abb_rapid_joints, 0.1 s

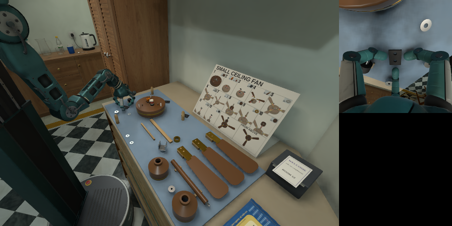R joints -60 4 106 -18 -75 -153, 299 309 8, 0 0 -100, -85 -52 0, 42, tips 0 -29 137, 25 14 136, -25 15 136. Torso joints 734. Base. Camera 536 -562 566, 4 81 -58, 100 -7 -2
MoveAbsJ [-59.8,4.0,106.4,-18.3,-75.0,-152.8], vmax, fine, tool0;
g_MoveTo 41.6;
Set_thumb [0.0,-29.3,136.7];
Set_index [25.0,14.4,136.4];
Set_middle [-25.3,14.6,136.0];
Set_torso [734.4];
Set_base [0.0,0.0,0.0];

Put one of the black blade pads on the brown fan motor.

MoveAbsJ [-59.8,3.8,105.7,-18.4,-73.9,-152.5], vmax, fine, tool0;
g_MoveTo 41.8;
Set_thumb [0.0,-28.8,136.8];
Set_index [25.4,14.6,136.2];
Set_middle [-25.3,15.0,136.1];
